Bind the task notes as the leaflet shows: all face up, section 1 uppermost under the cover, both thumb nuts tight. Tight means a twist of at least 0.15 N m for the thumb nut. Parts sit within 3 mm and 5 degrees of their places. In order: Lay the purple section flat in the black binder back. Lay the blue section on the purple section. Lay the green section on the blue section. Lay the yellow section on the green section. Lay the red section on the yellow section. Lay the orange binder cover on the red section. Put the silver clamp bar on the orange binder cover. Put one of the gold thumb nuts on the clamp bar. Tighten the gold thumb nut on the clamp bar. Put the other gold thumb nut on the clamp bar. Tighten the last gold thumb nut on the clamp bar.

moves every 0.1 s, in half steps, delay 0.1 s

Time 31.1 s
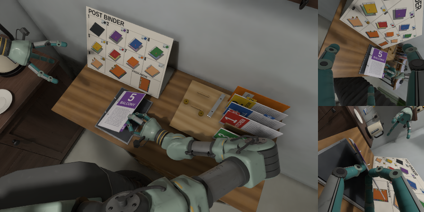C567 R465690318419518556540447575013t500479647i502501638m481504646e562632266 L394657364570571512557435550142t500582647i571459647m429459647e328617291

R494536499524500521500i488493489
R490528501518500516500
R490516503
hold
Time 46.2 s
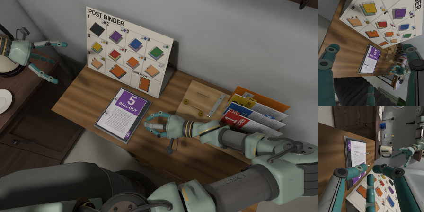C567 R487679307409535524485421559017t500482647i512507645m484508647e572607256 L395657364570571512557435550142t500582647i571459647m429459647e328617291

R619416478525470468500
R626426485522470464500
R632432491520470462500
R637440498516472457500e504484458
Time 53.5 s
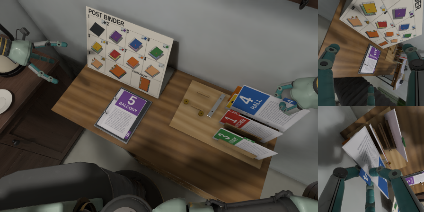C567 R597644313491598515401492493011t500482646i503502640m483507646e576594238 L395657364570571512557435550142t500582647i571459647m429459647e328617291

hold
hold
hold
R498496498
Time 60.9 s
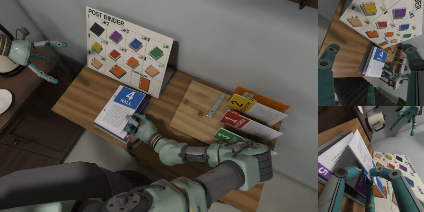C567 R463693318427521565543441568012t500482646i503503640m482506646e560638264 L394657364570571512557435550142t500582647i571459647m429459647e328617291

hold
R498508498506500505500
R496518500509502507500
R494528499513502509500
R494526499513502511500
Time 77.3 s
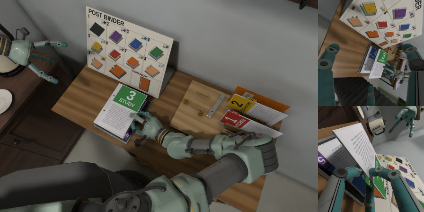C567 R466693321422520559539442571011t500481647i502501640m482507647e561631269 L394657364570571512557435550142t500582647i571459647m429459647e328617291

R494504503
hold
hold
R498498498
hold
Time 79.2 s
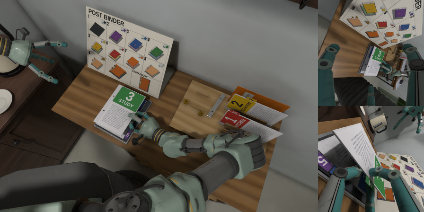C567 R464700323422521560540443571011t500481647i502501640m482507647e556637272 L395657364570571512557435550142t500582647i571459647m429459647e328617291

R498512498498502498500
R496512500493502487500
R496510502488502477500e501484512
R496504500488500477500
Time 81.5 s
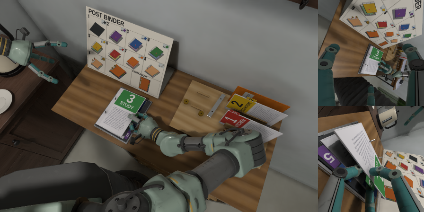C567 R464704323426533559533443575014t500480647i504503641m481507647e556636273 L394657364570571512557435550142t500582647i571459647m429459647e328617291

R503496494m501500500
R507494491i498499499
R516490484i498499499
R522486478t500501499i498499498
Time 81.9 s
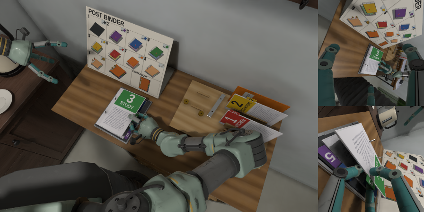C567 R464704323426533559533443575014t500480647i504503641m481507647e556636273 L394657364570571512557435550142t500582647i571459647m429459647e328617291

R529484475i497498498
R531482471t500502499
R546482466504496498500i497498498
R562482462510490497500m502500500
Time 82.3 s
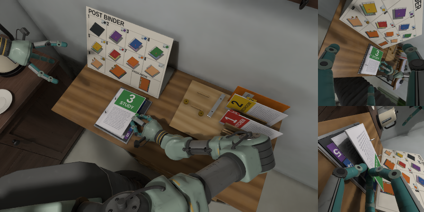C567 R469702319426533559534443575012t500481647i502502640m481507647e560633270 L395657364570571512557435550142t500582647i571459647m429459647e328617291

R591480459521482492500i500499500
R613478457529474489500i507504503
R629470459532468483500i510506505m502501499
R633464461530464479500i511506505
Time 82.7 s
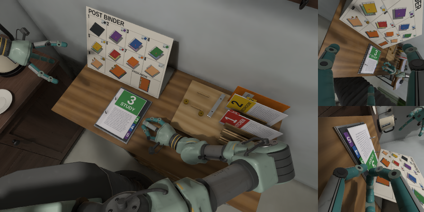C567 R483699313422530555524433570012t500482646i504502641m483507647e565625263 L395657364570571512557435550142t500582647i571459647m429459647e328617291

R632454467527462473500i508504504m502502499
R631448473523460470500i505503503m501501500
R627442481520460466500i503502502
R624440485516462463500
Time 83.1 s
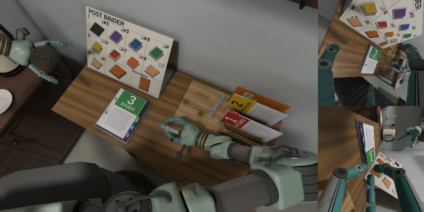C567 R504692309417533544501421562018t500482646i514508646m485508646e572612255 L395657364570571512557435550142t500582647i571459647m429459647e328617291

R619438492512464461500
R617438496508464461500
R614438502506466458500
R612438503504466456500
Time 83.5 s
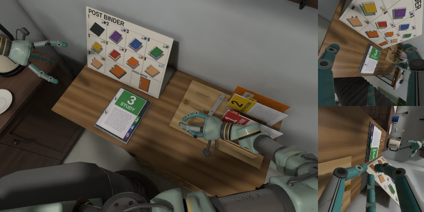C567 R523683308417547530474420554019t500482646i515508646m485508646e575602245 L395657364570571512557435550142t500582647i571459647m429459647e328617291

R608438509505468454500
R605440511503468454500
R603442515503470454500
R603446517503470454500
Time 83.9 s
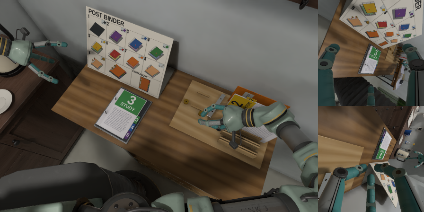C567 R540674310426565518447428544019t500482646i515508646m485508646e575597240 L395657364570571512557435550142t500582647i571459647m429459647e328617291

R603450519505470454500
R602454523505470454500
R600458524505470454500
R600462526505470454500
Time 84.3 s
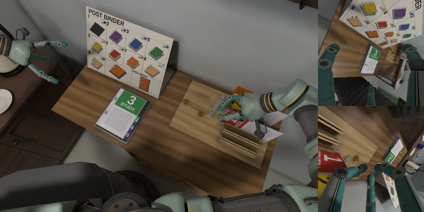C567 R557667313442581509425443532019t500482646i515508646m485508646e575596242 L395657364570571512557435550142t500582647i571459647m429459647e328617291

R602468529507470454500
R604476529506470456500
R607486531508468457500
R611496532508468457500
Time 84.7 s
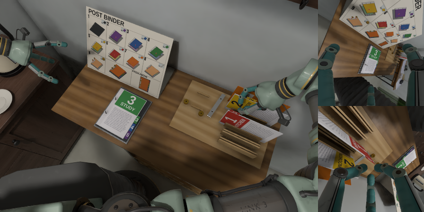C567 R574663318462592505409462517019t500482646i515508646m485508646e574597247 L395657364570571512557435550142t500582647i571459647m429459647e328617291

R615510534510466457500
R613518534512468459500
R584516525509476471500
R547510513
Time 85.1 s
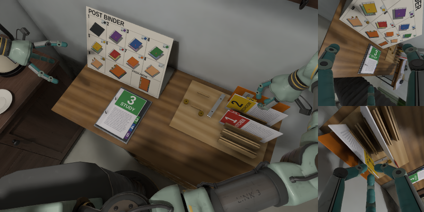C567 R593664324482598506402482499019t500482646i515508646m485508646e573601256 L395657364569571512557435550142t500582647i571459647m429459647e328617291

hold
hold
R498498496500498498500
hold
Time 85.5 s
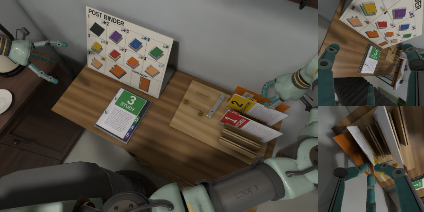C567 R597665325486599507401487495019t500482646i515508646m485508646e572602259 L395657364570571512557435550142t500582647i571459647m429459647e328617290

R498498498
hold
hold
R498522498502500498500
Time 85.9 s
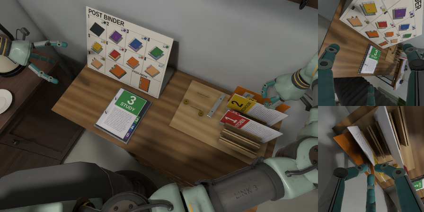C567 R597666325487599506401487494019t500482646i515508646m485508646e571602259 L395657364570571512557435550142t500582647i571459647m429459647e328617290

R498546498
R498568498
R496572496
R495558491
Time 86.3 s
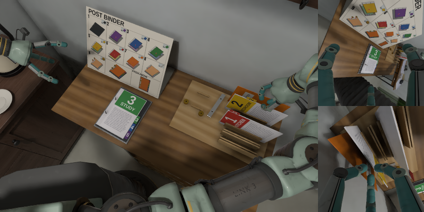C567 R597673326487599507401488494019t500482646i515508646m485508646e571604259 L395657364570571512557435550142t500582647i571459647m429459647e328617290

R491536485
R491516487
R493504489
hold
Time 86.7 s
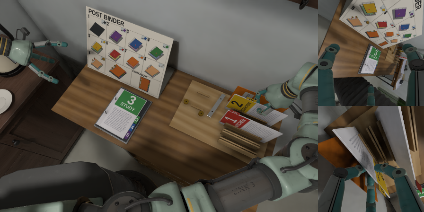C567 R597679324487599507401488494019t500482646i515508646m485508646e571605259 L395657364570571512557435550142t500582647i571459647m429459647e328617290

hold
hold
hold
Ri487492493
Ri486492492
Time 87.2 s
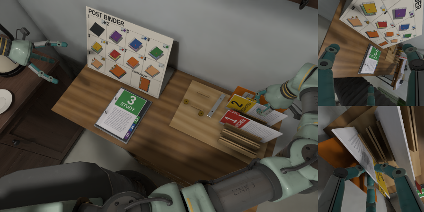C567 R596680324487599507401488494019t500482646i514508646m485508646e571605258 L395657364570571512557435550142t500582647i571459647m429459647e328617290

Ri487492492
Ri487493490
Rt500501500m501501500
hold
Rt500502500i489494492
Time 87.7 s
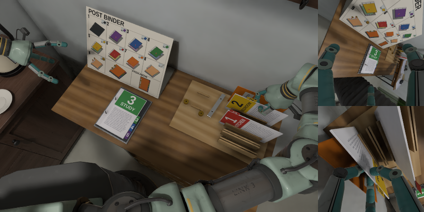C567 R596680324487599507401488494012t500481647i504502641m484507647e571605258 L395657364570571512557435550142t500582647i571459647m429459647e328617290

hold
hold
hold
hold
hold
hold
hold
Ri488493490
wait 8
R497496494
R497494494
R497492494
R496488496
R496482496
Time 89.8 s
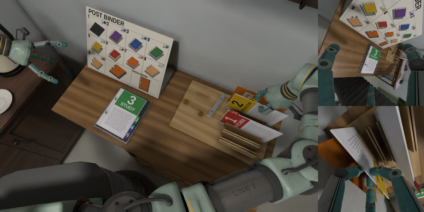C567 R596679324487599507401488494012t500481647i504502641m484507647e572605258 L395657364570571512557435550142t500582647i571459647m429459647e328617290

R496472498
R498452496
R496428496
R495404491504500500500
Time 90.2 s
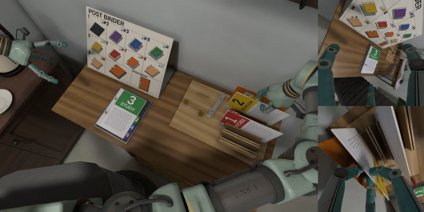C567 R596675324487599507401488494012t500481647i504502640m484507647e572604257 L395657364570571512557435550142t500582647i571459647m429459647e328617290

R491388485506500499500
R486374476511500495500
R483364468515500491500
R480358462517500490500i491494492m504502499
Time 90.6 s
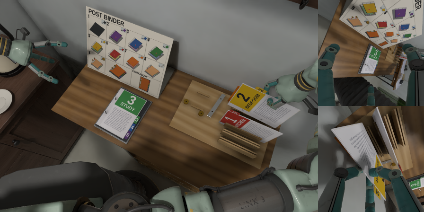C567 R595658322489599511401489494011t500481647i502501639m482506647e574599251 L395657364570571512557435550142t500582647i571459647m429459647e328617290

R478362462519500490500i491494493
R483398470
hold
R495476491
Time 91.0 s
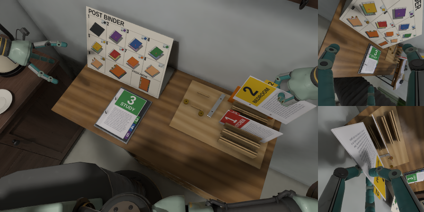C567 R593639317494598520400495493011t500481647i502501639m482506647e575592239 L394657364570571512557435550142t500582647i571459647m429459647e328617290

hold
hold
hold
R459482488499512512500
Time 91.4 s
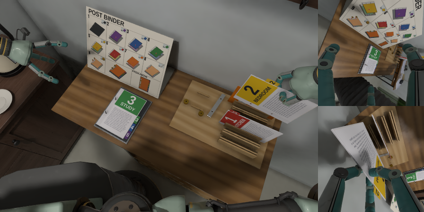C567 R593638317494598520400495493011t500481647i502501639m482506647e575591238 L395657364569571512557435550142t500582647i571459647m429459647e328617291

R422470480496522524500
R392468477493530533500e501502486
R384476476490530539500
R385492480490528543500
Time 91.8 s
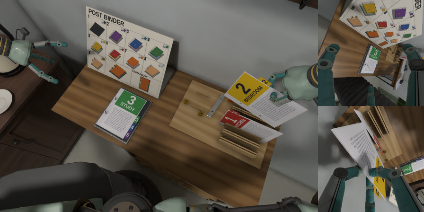C567 R584635315486597520401486502011t500481647i502501639m482506647e576590236 L395657364570571512557435550142t500582647i571459647m429459647e328617290

R391506485489526545500
R397520489489524547500
R398530494489524547500
R402540496489522549500
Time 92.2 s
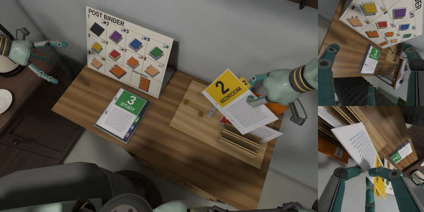C567 R566635313467593517408464518011t500481647i502501639m482506647e576591233 L395657364570571512557435550142t500582647i571459647m429459647e328617291

R402550498489522549500
R405558500489522549500
R405566504489522549500
R407572507489522549500
